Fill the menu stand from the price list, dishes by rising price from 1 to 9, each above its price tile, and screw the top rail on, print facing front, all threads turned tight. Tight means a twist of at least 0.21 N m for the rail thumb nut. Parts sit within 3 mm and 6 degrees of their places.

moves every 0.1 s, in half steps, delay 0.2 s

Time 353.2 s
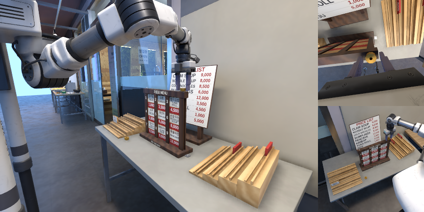C510 R530512432500600500568500426048e489458352

R483440504500494500500
R463432510500484500500
R430474517500472500500
R405532521498462500500
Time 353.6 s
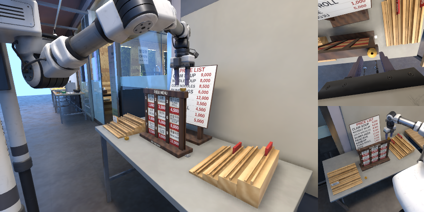C510 R528504433500600500570500428048e488455352

R394572525498456501500
R396582525500456502500
R400584526500458502500
R401586528500458502500
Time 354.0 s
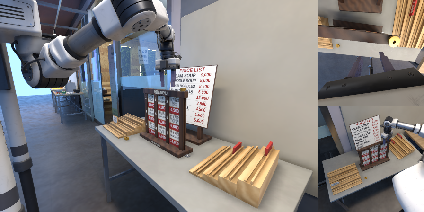C510 R510510437500600499586499449048e487454350

R404588533500456500500e525546526
R405590537500456500500e528548539
R410590543500454502500e529544552
R415590548500454502500
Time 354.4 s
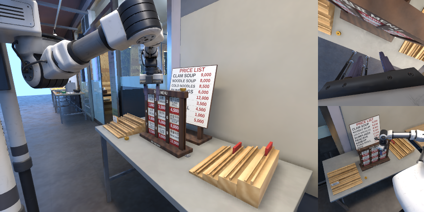C510 R490527443501600500597499477048e490462352

R420592553502454500500
R425594557502454500500
R430594562500452500500
R433594567500452500500
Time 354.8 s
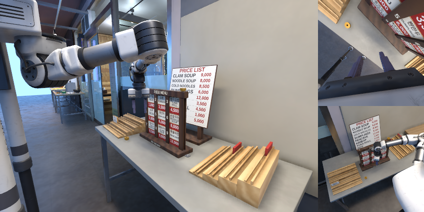C510 R473546452500600500600500509048e496470365

R437594569500452500500
R442594571500452500500
R447588570502454500500
R453580563502458500500
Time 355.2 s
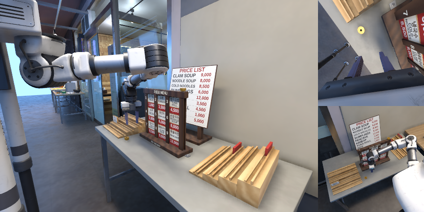C510 R459565465500600499591500541048e498481385

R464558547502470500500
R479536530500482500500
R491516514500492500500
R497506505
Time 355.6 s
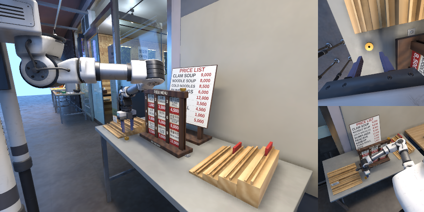C510 R450580476500600499578500563048e495491403

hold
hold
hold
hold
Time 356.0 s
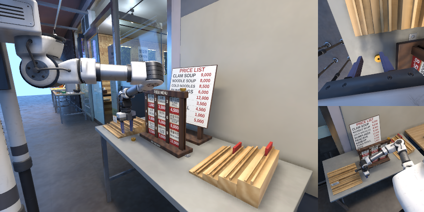C510 R449581478500600499576500565048e494493405

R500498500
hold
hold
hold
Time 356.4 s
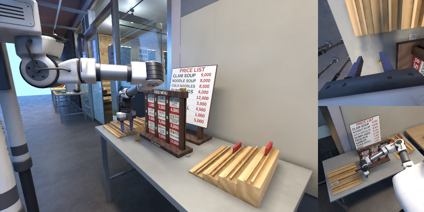C510 R449581478500600499576500565048e495492405

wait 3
R505500497500486500500
R513498495500468500500
R527498490500442500500
R536498486500418500500
R543498483500400500500
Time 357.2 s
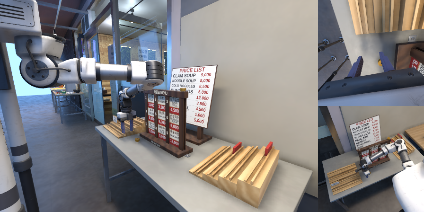C510 R450581477500600499569500572048e495492404

R545498484500392500500
R547498484500394498500e508484467
R542498485500402498500e505490470
R531498489500424500500
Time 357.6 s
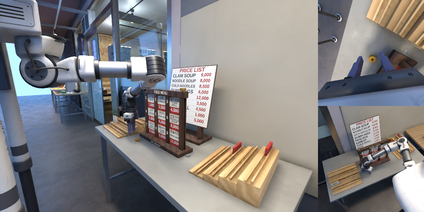C510 R458580474500600500513500599048e496488399

R520500492498450500500
R511496496498476500500
hold
hold
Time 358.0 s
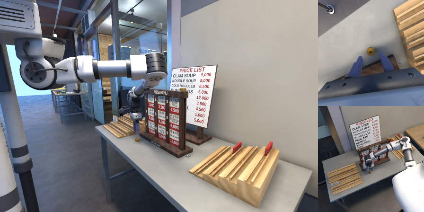C510 R465580472500600500460500592048e497486395

hold
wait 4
R500512500
R498528501
R498548501
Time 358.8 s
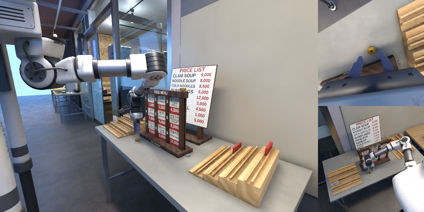C510 R466580472500600500457500590048e497486395

R500560502
R500556500
R500540500
R500520500
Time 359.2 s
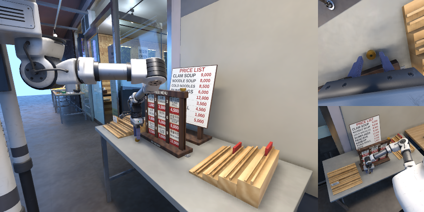C510 R465590472500600499457501590048e497491397

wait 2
R500500500
hold
R500500500502500500460
R500500500502500500460
R500500500500500500460
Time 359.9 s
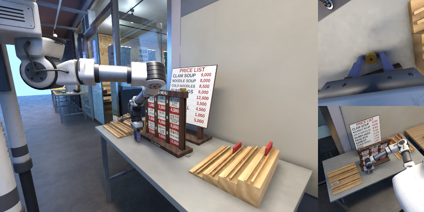C510 R465594472500600500457500590048e497494398

R500500500500500500460
R500500500500500500470
hold
hold
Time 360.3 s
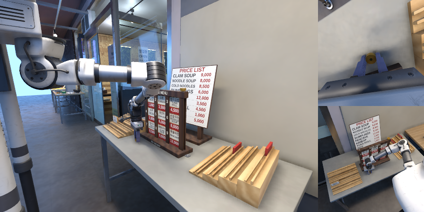C510 R465594472500600500457500590028e497494397

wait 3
R500484500
R500462500
R500424500
R498394500
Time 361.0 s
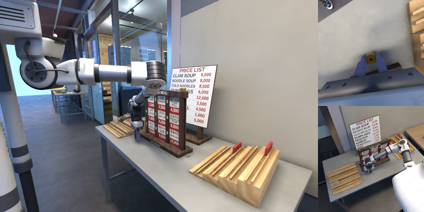C510 R465592472500600500457500590028e497493397

R498372500
R498364500
R498362500
R498360500
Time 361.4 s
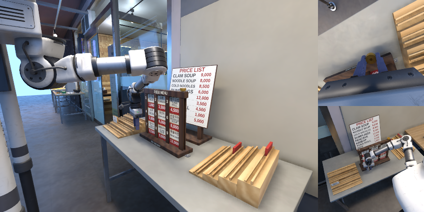C510 R465570472500600501457500590028e497482394

R498360501
R499360504498498500500
R504362511498492500500e489462493
R511364523500486500500e494486507
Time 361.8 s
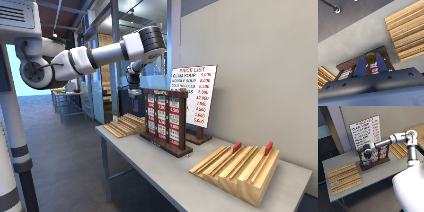C510 R465545472500600501457500590028e495467389

R524376547500472502500e495494532
R537390570500458500500
R550418594500444500500
R559444608500434498500
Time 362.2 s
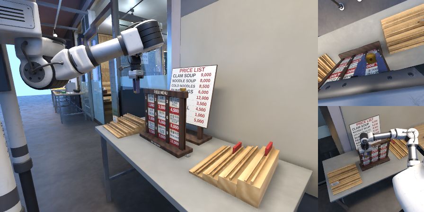C510 R468518476500600500448500585028e493461390

R564472613500430498500
R561490609500434498500
R547502583500450498500
R531506552501468496500
